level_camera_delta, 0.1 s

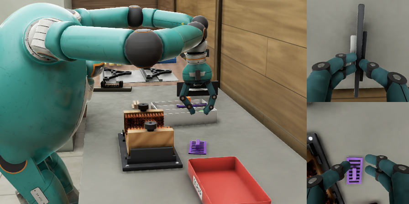R 139 372 1298, 7 100 -1, 100 -7 -3, 25, tips 0 -22 146, 12 21 147, -12 20 147. L 185 385 1780, 0 100 4, -8 -4 100, 3, tips 0 11 144, 12 -9 146, -12 -9 146. Base. Camera 473, 0 26 97, 100 1 0

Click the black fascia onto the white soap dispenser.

R492504451500508501499t500500500i500500501m500500500 L481473474500515500497t500471482i500523488m500522488 B500500500
